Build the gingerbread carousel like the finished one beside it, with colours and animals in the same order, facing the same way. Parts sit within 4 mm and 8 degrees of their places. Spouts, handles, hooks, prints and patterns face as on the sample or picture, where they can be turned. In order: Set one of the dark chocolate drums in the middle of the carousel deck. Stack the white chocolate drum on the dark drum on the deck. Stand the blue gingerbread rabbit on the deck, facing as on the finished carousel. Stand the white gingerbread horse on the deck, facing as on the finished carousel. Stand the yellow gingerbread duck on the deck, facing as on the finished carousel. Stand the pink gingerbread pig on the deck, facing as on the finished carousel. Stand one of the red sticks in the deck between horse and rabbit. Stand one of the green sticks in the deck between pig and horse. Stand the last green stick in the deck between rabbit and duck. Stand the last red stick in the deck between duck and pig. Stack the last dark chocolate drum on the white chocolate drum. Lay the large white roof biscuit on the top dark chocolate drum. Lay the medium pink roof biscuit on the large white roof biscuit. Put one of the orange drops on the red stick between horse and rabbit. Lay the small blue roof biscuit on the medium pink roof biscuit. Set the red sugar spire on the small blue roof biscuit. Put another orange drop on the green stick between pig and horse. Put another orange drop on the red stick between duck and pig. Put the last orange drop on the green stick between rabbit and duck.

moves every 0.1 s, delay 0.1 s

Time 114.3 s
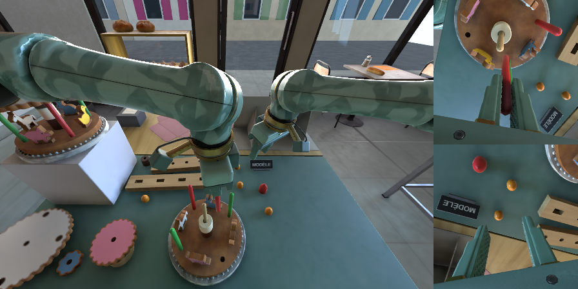C542 R535588336487597518416499445040e604531289 L501579296505600503486497599011e426516299 E500541

R517533527503507501500 L507511455499507503500
R515538524503507501500 L503519462499506503500
R513539523503507501500 L501529476
R511536520503506501503 L501533487498502500500
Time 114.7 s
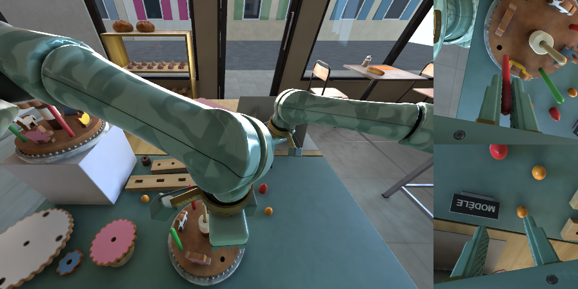C541 R543603348488597523411499455043e605540290 L504586279500600502496498600011e436514300 E500541

R508527515502505501500 L500528495499501500500
R505516509502503500500 L499518498
R502507503 L500508499e500509503
hold
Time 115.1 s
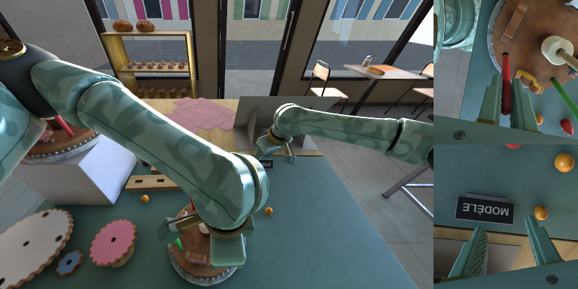C542 R546613353489596526408500460046e604547290 L504596277500600501497499600011e440521302 E500541

hold
hold
L500500499
L500501499
L500503499
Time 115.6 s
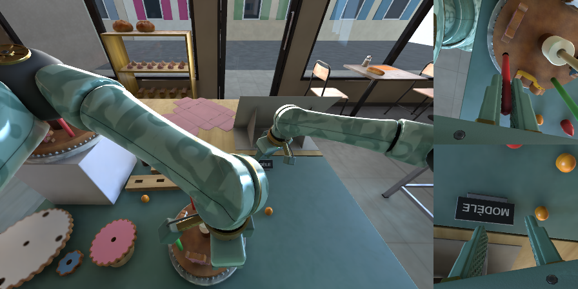C542 R546613353489596526408500460046e604548290 L504597277500600501497499600011e440522302 E500541

L500504499
L500505499
L500505499
L500505500
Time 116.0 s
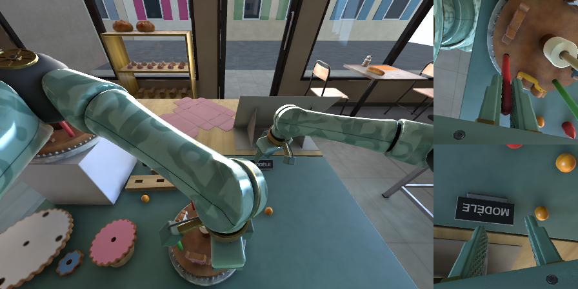C542 R546613353489596526408500460046e604548290 L504599277500600501497499600011e440523303 E500541

L500505500
L500505500
L500505499
L500505499
